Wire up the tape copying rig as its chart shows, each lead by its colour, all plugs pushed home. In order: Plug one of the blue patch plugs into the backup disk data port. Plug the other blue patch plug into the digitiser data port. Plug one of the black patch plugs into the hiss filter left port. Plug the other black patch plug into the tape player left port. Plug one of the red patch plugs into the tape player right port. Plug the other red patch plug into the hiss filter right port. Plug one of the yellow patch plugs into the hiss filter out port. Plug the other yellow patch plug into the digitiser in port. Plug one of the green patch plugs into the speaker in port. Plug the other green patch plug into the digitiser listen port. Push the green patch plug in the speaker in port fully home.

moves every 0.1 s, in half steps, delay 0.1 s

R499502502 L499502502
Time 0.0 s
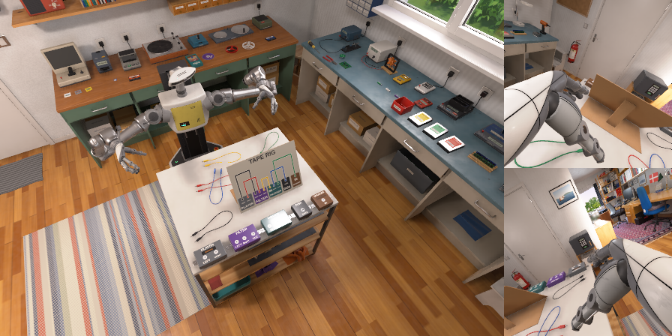C552 R345782478588546491496488401104t509490633i525612635m507613635r489613631e254830538 L510773570467557424407496537103t509510633i525388635m507387635r489387631e524814672

Ri499500500m500498500
Ri497500500m499479498r500489501
Ri494500500m498453484r499455493
Ri493500499m500441458r499437468
Rm501457454r500445443
Rm502481466r501474449
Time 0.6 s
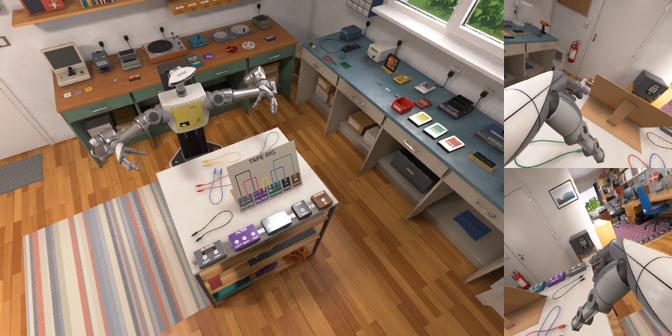C552 R345782478588546491496489401078t509490633i518612634m505556607r488557613e254830538 L510773570467557424407496537103t509510633i525388635m507387635r489387631e524814672

Rm501496487r501494475
Rm500499493r501499493
Rm500500495r501501497
hold
Rr500501498 Li498500500m499509500r500503500
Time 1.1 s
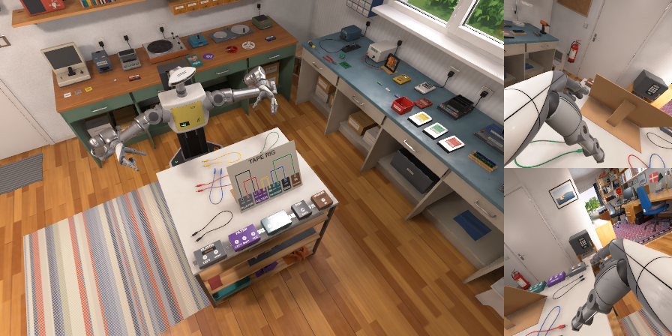C552 R345782478588546491496489401073t509490633i517612634m507547581r490543572e254830538 L510773570467557424407496537103t509510633i525388635m507387635r489387631e524814672

Li496500500m499532493r499526500
Li493500500m499556471r499558481
Li493500500m500552453r500563454
Lm502531454r501540446
Lr502514463
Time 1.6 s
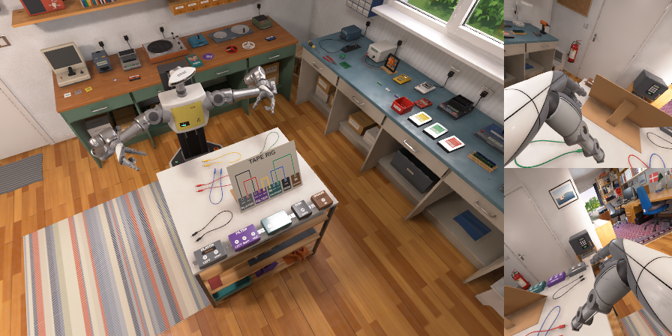C552 R345782478588546491496488401073t509490633i517612634m507547581r489543572e254830538 L510773570467557424407496537074t509510633i517388634m506450591r488455590e524814672

hold
Lm500501497r501501493
Lr500499495
R499494502t501505501i499491502 L500496502t501495501i500508502
R499486502t501509501i499488502 L501486504t501491501i500512502
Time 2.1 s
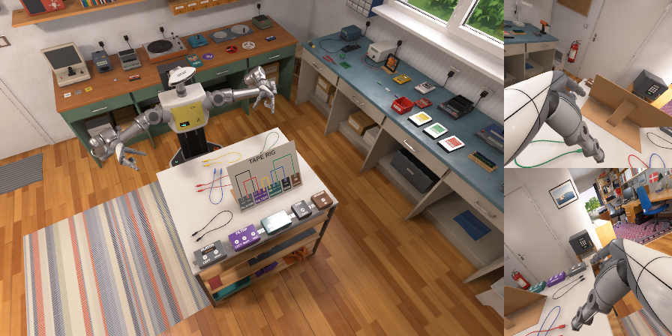C552 R345781478588546491496489401072t509491633i517611634m507547581r489543572e254829538 L510773570467557424407496537072t509509633i516389634m507453580r489456572e524813672

R499484502t502511500i500486501 L499484504t502489501i500514501
Rt502510500i500488499 Lt502490500i500511499
Rt502509499i500490495 Lt502491499i500509496
Rt502510496i500491492 Lt502491496i500509493
Rt502510492i500491490 Lt502490493i500510491
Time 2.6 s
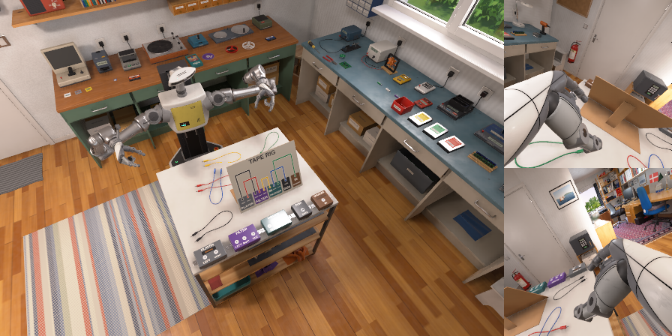C552 R345779478588546491496489401044t512508633i516589631m507547581r489543572e254828538 L510771570467557424407496537045t512492633i516410632m507453580r489456571e524811672

Rt502510490i500491492 Lt502490490i500510491
Rt503510492i501490496 Lt503490492i501510495
R499502504t502510496i501490499 L499502504t502490495i501510498
Rt502508498i501495500 Lt502492498i501505500
Ri501495500 Li501505500
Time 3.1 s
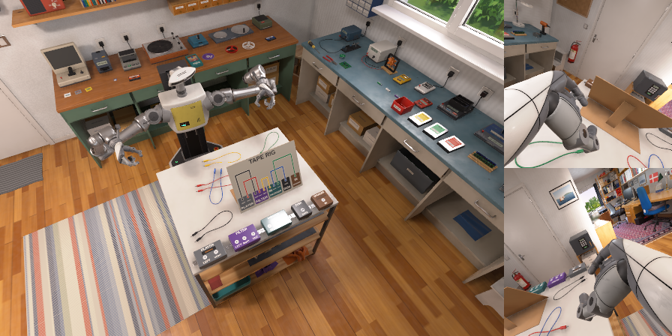C552 R345779478588546491496489401021t515523622i517575624m507547581r489543572e254828538 L510771570467557424407496537021t515477623i517425624m507453580r489456571e524811672

Rt500504500i500497500 Lt500496500i500503500
Rt501504500 Lt501496500
Rt499500500i500496499m500500499 Lt499501499i500504499
R499498502t500501500i500499500 L499500502t500499500i500501500
R499494502t500502500 L499496502t500498500
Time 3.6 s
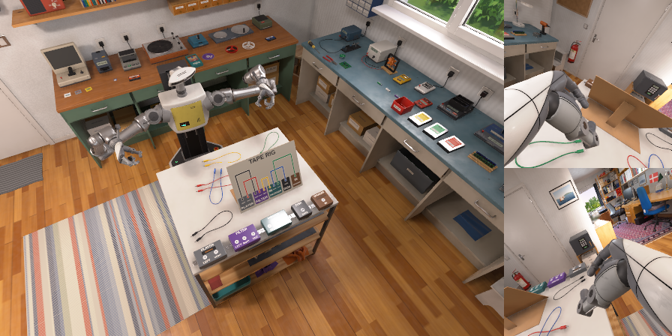C552 R345779478588546491496489401016t516527622i518571623m507547580r489543572e254828538 L510771570467557424407496537016t516474622i518429623m507453580r489456571e524811672

R499488502i500501500m500500501e503484497 L499488502i500499500e500480500
R499480502i500501500e501474498 L499478502i500499500e501472498
R499470502e501466498 L499470504e500466500
R500466502e503460495 L499466502e499458502
R500456502e505454495 L499456502e499448502
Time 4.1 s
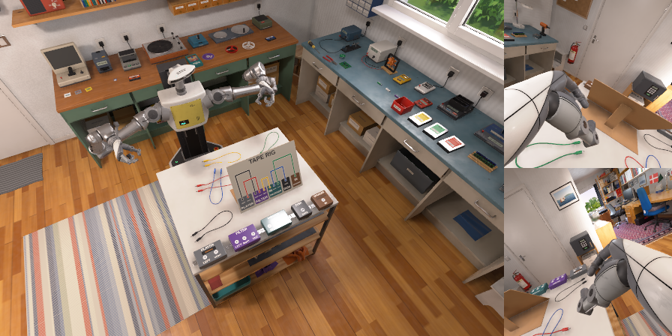C552 R345774478588546491496488401014t516529622i518572624m507547580r489543572e254823538 L510766570467557424407496537014t516471622i518428624m507453580r489456571e524807672

R499454502e503452495 L499454502e500446500
R499454502e503452497 L499456504e500448500
R499456502e501452498 L500458502e500450500
R499454502e501450498 L500456502e500448500
R499454502e501450498 L499454502e500448500
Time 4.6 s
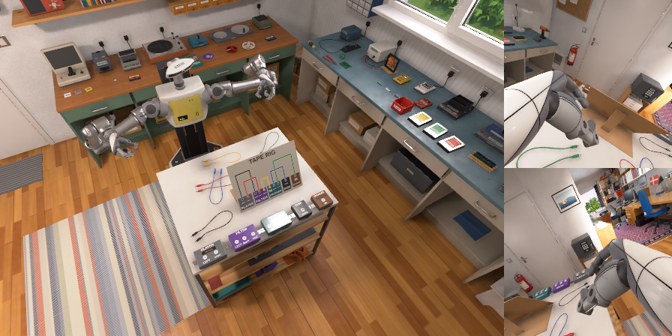C552 R345760478588546491496489401014t516529622i518572624m507547580r489543572e255809537 L510752570467557424407496537014t516471622i518428624m507453580r489456571e524792672

R499454502e503452497 L499454504e500448500
R499456502e503452497 L499456502e500450500
R499456502e501452498 L499458502e500450500
R499456502e501450498 L499456502e500450500
R499458504e501454498 L499458504e498450500
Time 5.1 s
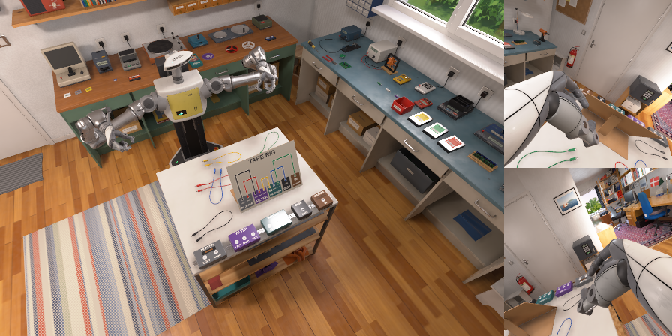C552 R345748478588546491496489401014t516529622i518572624m507547580r489543572e255797537 L510740570467557424407496537014t516471622i518428624m507453580r489456571e524780672

R499462504e503460497 L499464502e499456502
R500464502e503460497 L499464502e500458500
R500460502e503454497 L500458502e500452500
R499458502e501454498 L501458504e500452500
R499460502e501454498 L499460504e500454500
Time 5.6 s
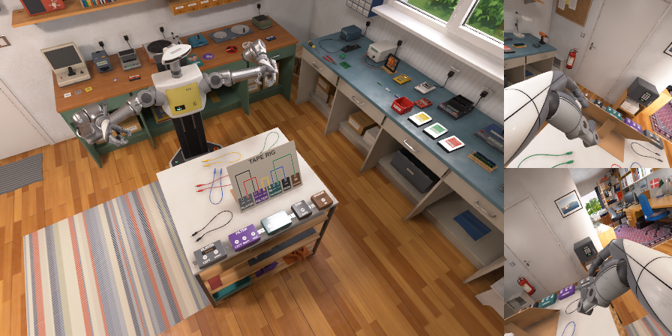C552 R345739478588546491496489401014t516529622i518572624m507547580r489543572e255789537 L510730570467557424407496537014t516471622i518428624m507453580r489456571e524772672

R499462502e501456498 L499462502e500454500
R499458502e503454497 L499458502e499450502
R499458502e503454497 L499460502e499450502
R499456502e503452497 L499458504e500450500
R499456502e503452497 L499456504e500450498
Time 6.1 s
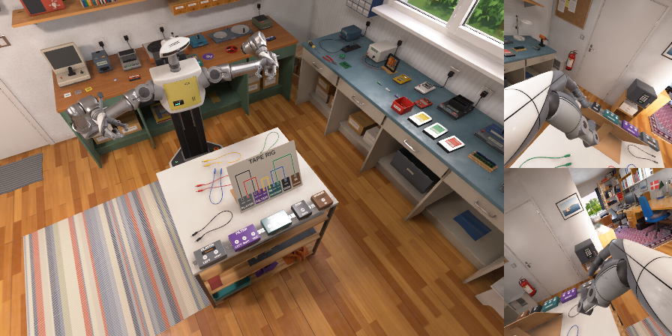C552 R345727478588546491496489401014t516529622i518572624m507547580r489543572e255775537 L510718570467557424407496537014t516471622i518428624m507453580r489456571e524758672

R499456502e503452497 L499456502e500450500
R499458502e503454497 L499458502e500450500
R499456504e501452498 L499456502e500450500
R499458504e501454498 L499458504e500452500
R499458502e503454497 L499460504e500452500
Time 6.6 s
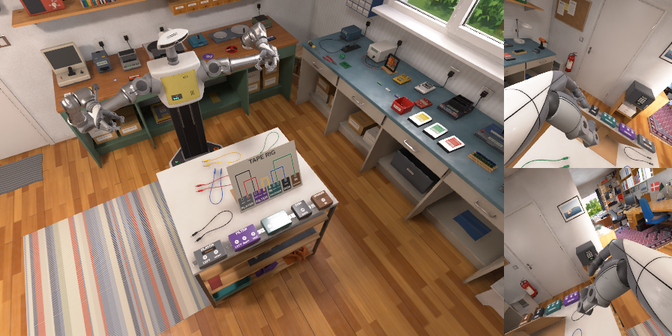C552 R345716479588546491496488401014t516529622i518572624m507547580r489543572e255766538 L510708570467557424407496537014t516471622i518428624m507453580r489456571e524749672

R499454502e503450497 L499456502e500448500
R499452502e503448497 L499452502e498444500
R499456502e503452497 L499456504e498448500
R499462502e503456497 L499462504e500454500
R499464502e502458500 L499466502e500458498
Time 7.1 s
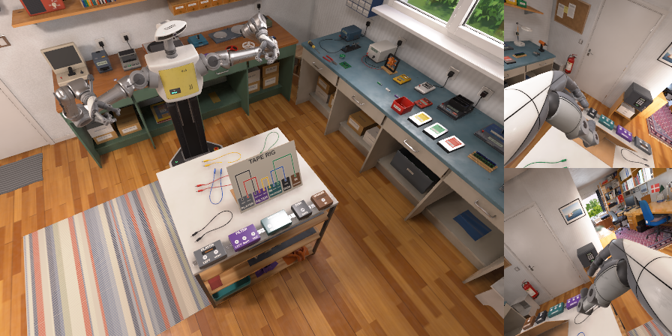C552 R345704478588546491496489401014t516529622i518572624m507547580r489543572e255754537 L510696570467557424407496537014t516471622i518428624m507453580r489456571e524737672

R499470504e500464500 L500470502e501464498
R499480504e502472500 L500478502e500472498
R500488502e503482497 L499486504e500480500
hold
hold
